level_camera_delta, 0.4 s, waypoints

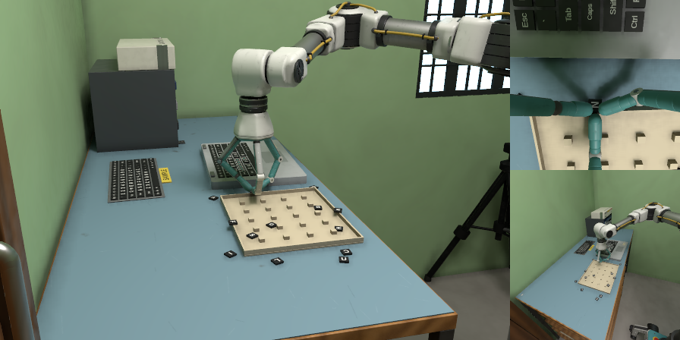R -4 421 1019, 0 100 0, 95 0 -33, 6, tips 0 -10 168, 10 6 168, -6 4 167. Base. Camera 415, 0 33 95, 100 0 0

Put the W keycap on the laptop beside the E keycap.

R500501500500500500494t500503498i496498497m504498498 B500500500
